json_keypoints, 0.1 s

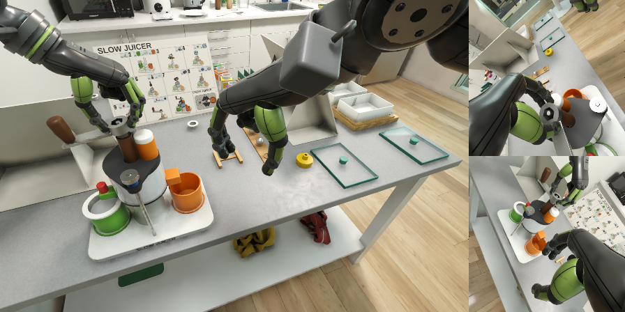R 344 -15 1127, 0 0 -100, 58 82 0, 51, tips 15 14 124, 24 79 125, 7 80 125, -10 40 66, -22 39 60. L 463 212 1106, -1 1 -100, -43 90 2, 30, tips 17 -23 125, 24 -67 125, 6 -69 125, -10 -43 56, -22 -42 51. Base. Head 0 41. Camera 107 2 1337, 75 0 -66, 0 -100 0
{"right": {"points": [343.7, -15.2, 1246.9, 323.2, -44.1, 1126.9, 363.9, 13.8, 1126.9], "thumb": [15.0, 13.7, 124.4], "index": [23.5, 79.4, 125.1], "middle": [6.5, 79.7, 125.4], "ring": [-10.2, 40.2, 66.0], "little": [-21.8, 39.0, 59.7]}, "left": {"points": [464.4, 210.9, 1225.6, 452.1, 234.8, 1106.1, 473.4, 189.7, 1105.3], "thumb": [16.7, -23.2, 124.5], "index": [23.8, -67.0, 125.0], "middle": [5.7, -69.1, 124.5], "ring": [-9.8, -43.1, 56.2], "little": [-21.7, -41.6, 50.7]}, "base": [0.0, 0.0, 0.000], "head": [0.000, 0.722]}

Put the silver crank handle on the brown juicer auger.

{"right": {"points": [343.1, -15.6, 1247.0, 322.8, -44.3, 1127.0, 363.3, 13.3, 1127.1], "thumb": [14.9, 13.8, 124.3], "index": [23.3, 80.0, 125.1], "middle": [6.5, 79.8, 125.3], "ring": [-10.3, 40.3, 66.1], "little": [-21.0, 39.7, 59.2]}, "left": {"points": [466.4, 202.7, 1225.1, 455.1, 227.2, 1106.9, 470.1, 195.4, 1104.1], "thumb": [18.3, -46.2, 117.6], "index": [22.4, -56.6, 122.4], "middle": [5.5, -59.5, 121.0], "ring": [-9.9, -43.3, 56.1], "little": [-21.4, -41.6, 50.6]}, "head": [-0.002, 0.723]}
